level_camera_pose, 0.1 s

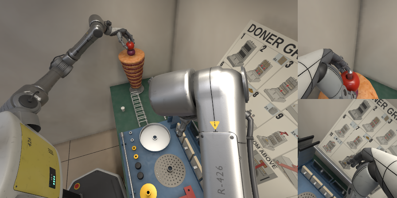R 126 388 234, 0 100 0, 88 0 47, 104, tips 9 -10 133, 25 112 135, 7 113 135, -11 113 131. L -149 473 901, 52 81 -27, -48 2 -88, 49, tips 13 -17 134, 25 -83 135, 7 -83 136, -12 -77 131. Base. Camera 899, -3 75 66, 100 4 0
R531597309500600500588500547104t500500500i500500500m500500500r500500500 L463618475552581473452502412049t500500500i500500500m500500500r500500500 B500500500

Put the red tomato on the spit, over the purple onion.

L463620475552581473452501412035t500499500i500499500m500500501
